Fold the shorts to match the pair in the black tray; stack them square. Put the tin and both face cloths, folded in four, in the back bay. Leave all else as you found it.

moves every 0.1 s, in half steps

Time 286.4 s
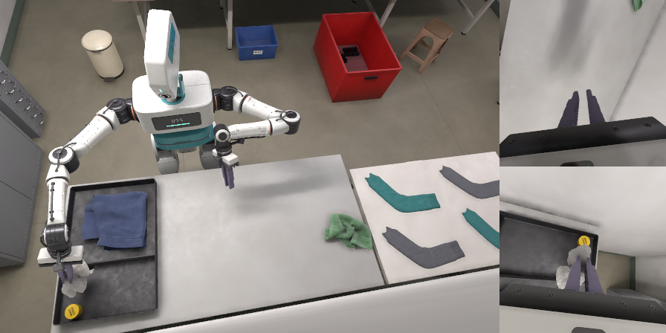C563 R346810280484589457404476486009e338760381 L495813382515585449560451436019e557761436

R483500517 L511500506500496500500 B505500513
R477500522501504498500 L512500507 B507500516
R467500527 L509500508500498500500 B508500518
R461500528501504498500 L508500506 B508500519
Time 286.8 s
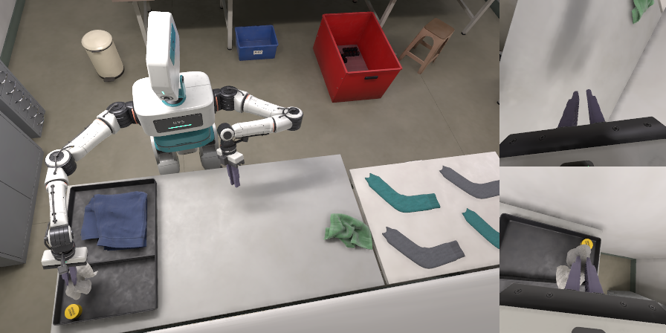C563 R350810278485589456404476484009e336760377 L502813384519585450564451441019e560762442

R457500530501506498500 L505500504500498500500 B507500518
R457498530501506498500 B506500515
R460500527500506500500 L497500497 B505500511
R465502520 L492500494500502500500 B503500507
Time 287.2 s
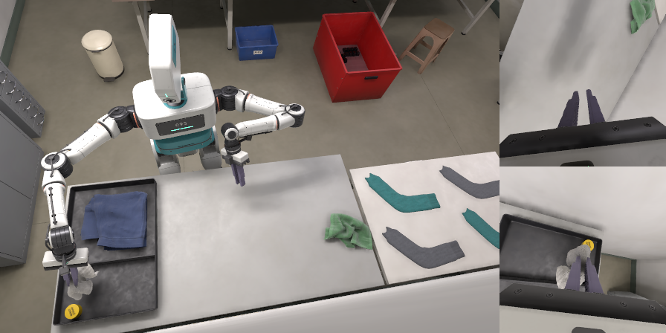C563 R351809277485589456404476484009e332761375 L507813385521585451567451444019e562762446

R473502514501504498500 L489500491500504500500
R478500511 L489500491500504500500
R482498509500502500500 L492500494
R488500505 L495500496500502500500
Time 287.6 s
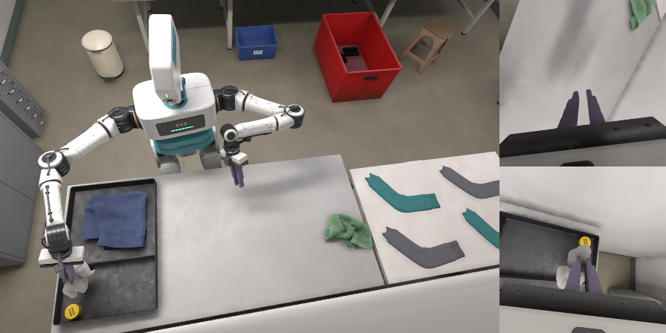C563 R346810279484589457404476486009e329761377 L506813383520585451566451443019e562762444

R493500502 L497500497
hold
R500500500
hold
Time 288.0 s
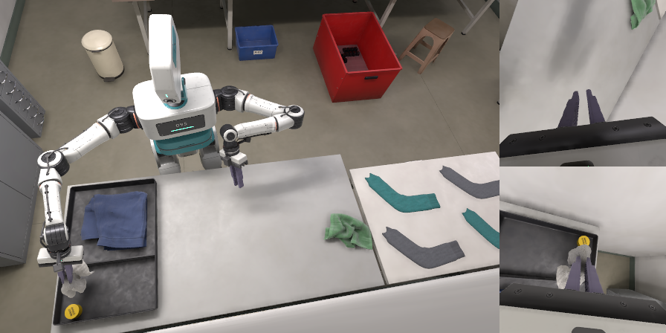C563 R345810280484589457404475486009e329761377 L505813383520585451566451443019e561762443

hold
R500500500
hold
R498500499
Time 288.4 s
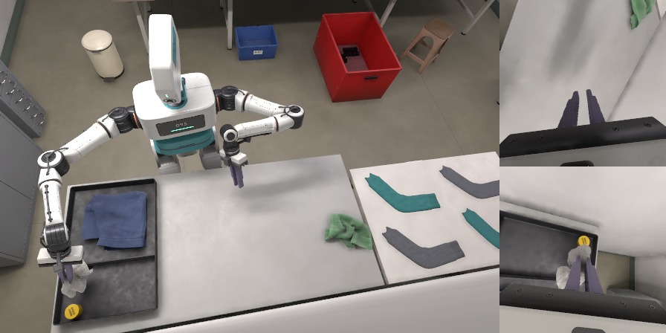C563 R345810279484589457404475486009e329761377 L505813383520585451566451443019e561762443

R493500499500500500500
R488500498499500502500
R480500496499500504500
R475500495499500504500
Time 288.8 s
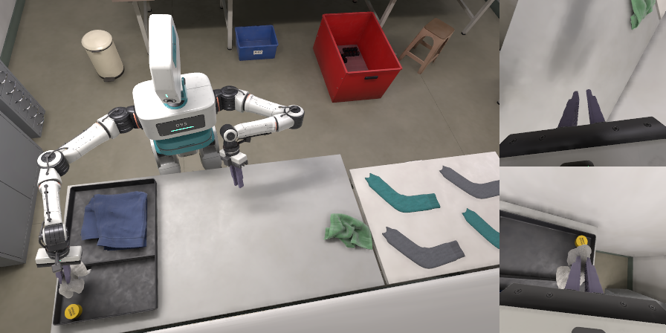C563 R343810279482588457405473486009e329762378 L505813383520585451566451443019e561762443

R469500493499500504500
R464498494499500507500
R459498493498500509500
R456500490497500510500
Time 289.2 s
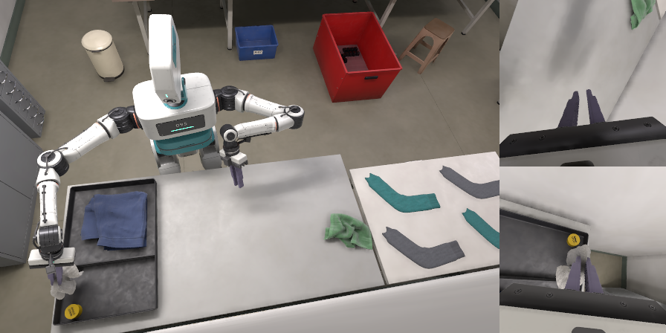C563 R335809277477587456406468486009e328762378 L505813383520585451566451443019e561762443

R455500492498500512500
R455500492498500512500
R456500490498500512500
R456500490498500512500
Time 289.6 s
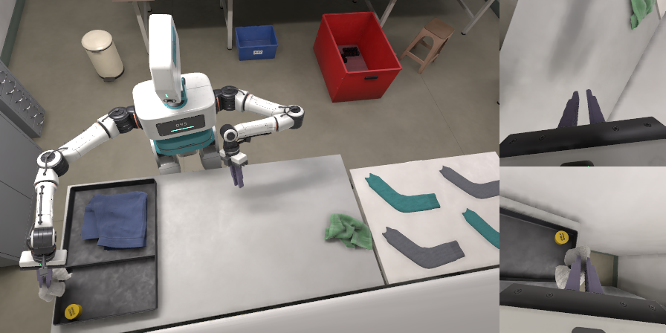C563 R325810275471584455409461487009e327763378 L505813383520585451566451443019e561762443

R455502492497500513500
R452504492497500513500
R451508491499500514500e500502500
R449514489499500514500
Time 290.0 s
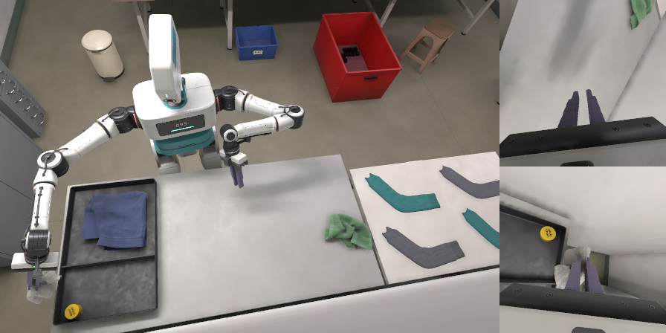C563 R315811274463581454413453487009e327764378 L505813383520585451566451443019e561762443

R452516489497500513500
R455520492497500513500
R463522495497500513500
R470524496499500514500
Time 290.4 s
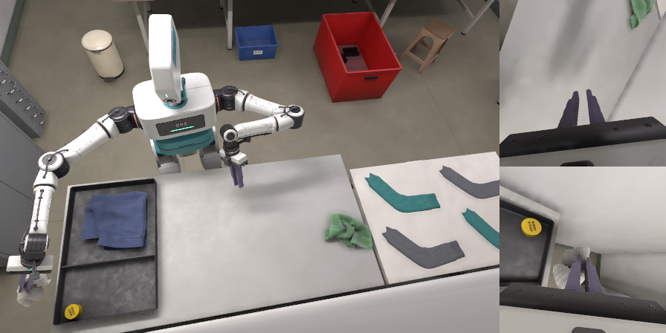C563 R305815272456576452418445488009e327766378 L505813383520585451566451443019e561762443

R481526495498500512500
R490532497498500509500
R493540499498500509500
R492544501498500509500e500510500
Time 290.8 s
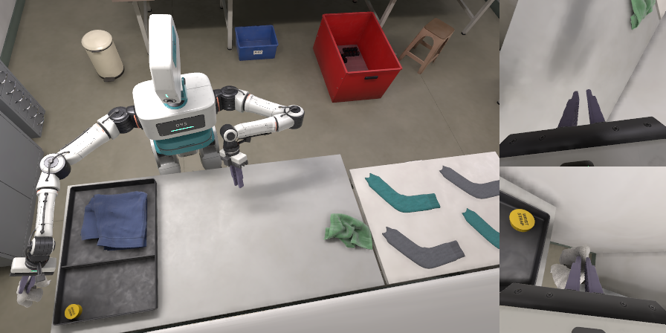C563 R302823271450572452422439489009e327769378 L505813383520585451566451443019e561762443

R493546499499500507500
R496544499499500507500
R498542499499500507500
R507538501499500507500
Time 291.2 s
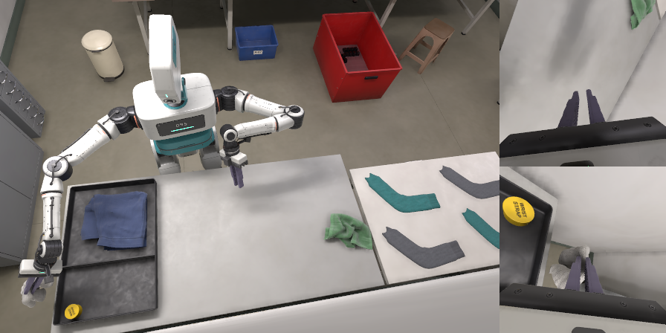C563 R301833271447569451425435489009e328772377 L505813383520585451566451443019e561762443

R519534502
R530530504499500504500
R537520505499500504500
R539512506499500504500
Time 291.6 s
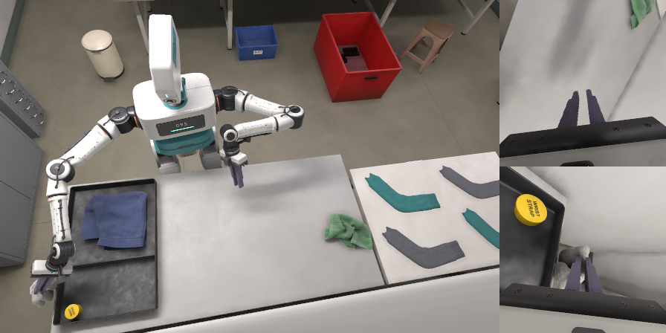C563 R307839272445567451427432490009e329775376 L505813383520585451566451443019e561762443

R541506507
R539504506500500503500
R537502505
R535502505500500503500e509494495
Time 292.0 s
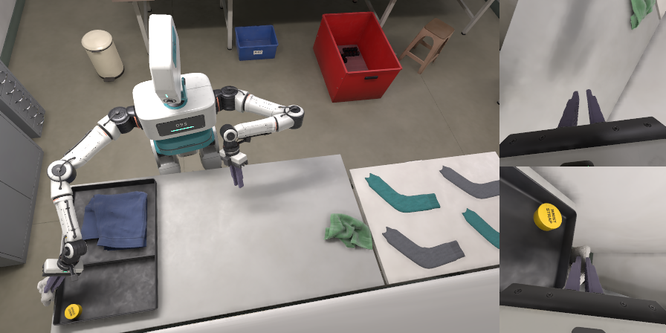C563 R315840273444566451428431490009e331775375 L505813383520585451566451443019e561762443

R527500504e509494492
R523500503e508496494
R519500502
R514498501
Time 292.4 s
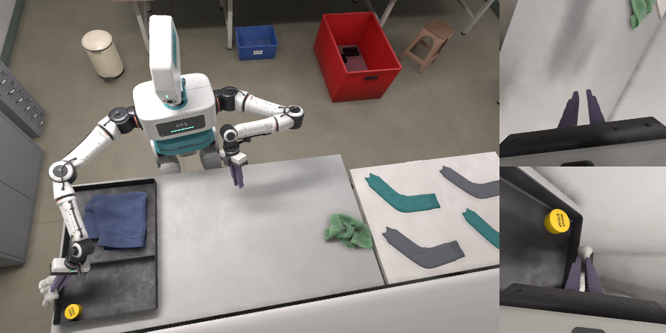C563 R320840274443566451429431490009e332774374 L505813383520585451566451443019e561762443

hold
hold
hold
hold
R504502498
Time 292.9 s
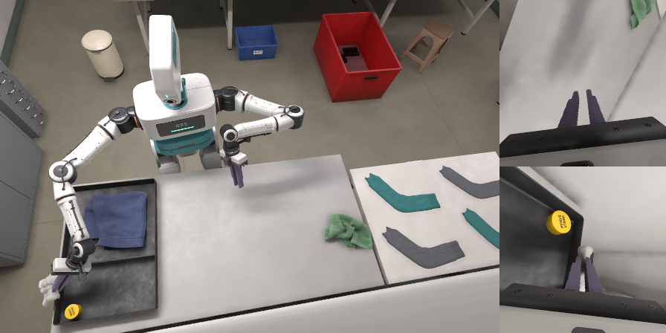C563 R321840274443566451429431490009e333774374 L505813383520585451566451443019e561762443

R510502498
R515502497
R518502497
R523504498
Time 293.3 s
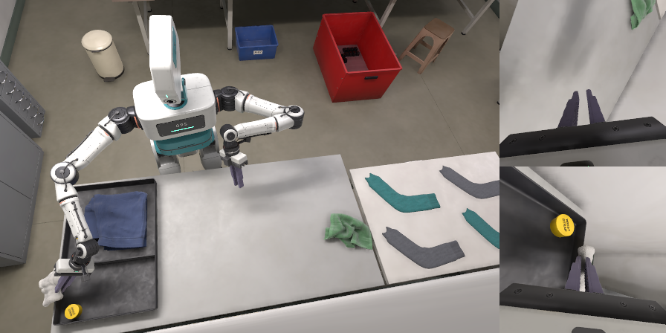C563 R325841273443566451429431490009e334774373 L505813383520585451566451443019e561762443

R525506498499500502500
R527506499
R530508501502500501500
R529510503
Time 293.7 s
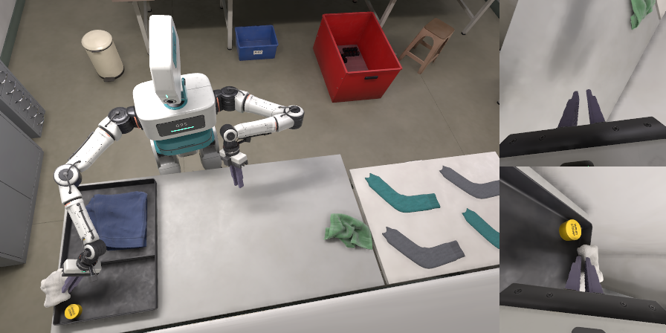C563 R331842273443566451429430489009e337775371 L505813383520585451566451443019e561762443

R529510503
R529510503500502500500
R527510504
R527512504502502501500
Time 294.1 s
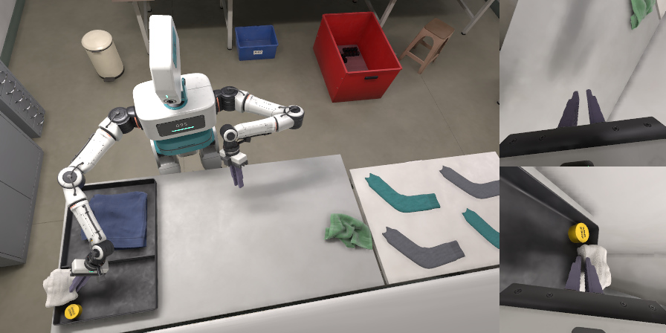C563 R337845274442566452429431490009e341776369 L505813383520585451566451443019e561762443

R529512503
R529512503502502501500
R527510504
R527510504500502500500
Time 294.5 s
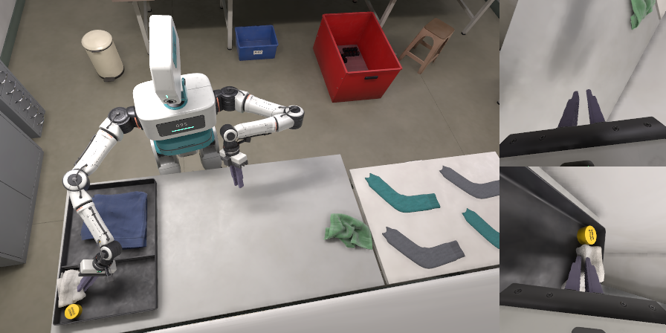C563 R344847275442566453429431490009e345778367 L505813383520585451566451443019e561762443

R527512504502502501500
R527510504e527498489
R529508503500502500500e526496490
R529506503500502500500e521504494
